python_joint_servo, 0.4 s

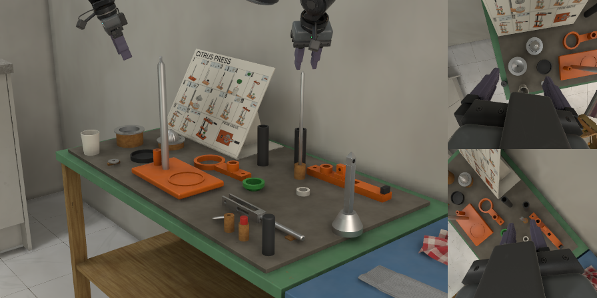R joints 60 47 -61 77 -67 -3 50, 607 -256 1117, 25 43 -86, 87 -50 0, 32. L joints 10 70 -25 126 -69 -30 102, 387 328 1088, 32 -12 -94, -34 -94 0, 94. Torso joints 641. Base. Camera -576 -1463 1467, 57 75 -33, 80 -61 -1
right.servo_j([1.040, 0.812, -1.057, 1.336, -1.167, -0.047, 0.865])
right.gripper.move(0.032)
left.servo_j([0.168, 1.228, -0.435, 2.194, -1.199, -0.519, 1.778])
left.gripper.move(0.094)
torso.move(0.641)
base.move(0.000, 0.000, 0.000)

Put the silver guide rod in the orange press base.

right.servo_j([1.010, 0.735, -1.087, 1.242, -1.097, -0.068, 0.816])
